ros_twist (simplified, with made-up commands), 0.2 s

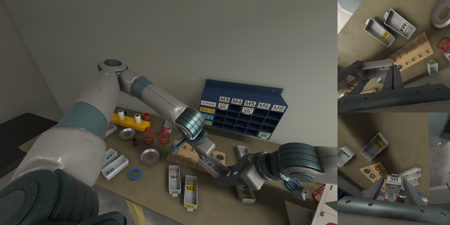R 489 69 139, 10 49 -86, -98 21 1, 68. L 512 178 148, 41 -9 -91, 22 98 0, 2. Base. Head 38 34. Camera 125 56 630, 65 52 -56, 62 -78 0

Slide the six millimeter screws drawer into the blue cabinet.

right_twist: {linear: {x: -0.002, y: -0.002, z: -0.001}, angular: {x: 0.00, y: 0.00, z: 0.00}}
right_gripper: {position: 0.040}
left_twist: {linear: {x: 0.000, y: 0.000, z: 0.000}, angular: {x: 0.00, y: 0.00, z: 0.00}}
left_gripper: {position: 0.000}
cmd_vel: {linear: {x: 0.000, y: 0.000}, angular: {z: 0.00}}
head: {pan: 0.00, tilt: 0.00}
